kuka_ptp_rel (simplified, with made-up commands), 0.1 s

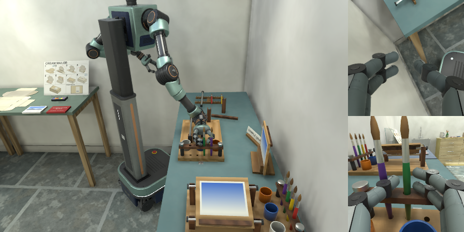R joints -29 35 52 -28 -91 -125, -59 -726 102, -63 -78 1, -78 63 1, 19, tips 0 -18 145, 12 18 146, -12 17 147. L joints -47 27 138 48 -51 17, 283 153 192, 44 -57 -70, -90 -27 -34, 22, tips 0 20 146, 12 -19 147, -12 -19 146. Torso joints 865. Base. Camera -733 -1390 767, 53 70 -48, 78 -63 -6

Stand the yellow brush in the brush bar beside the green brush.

R: PTP_REL {A1 -0.19, A2 -0.25, A3 1.20, A4 -0.15, A5 -1.03, A6 -0.29}
R: GRIP(19.1)
L: PTP_REL {A1 -0.01, A2 0.06, A3 -0.01, A4 0.03, A5 0.05, A6 0.02}
L: GRIP(21.6)
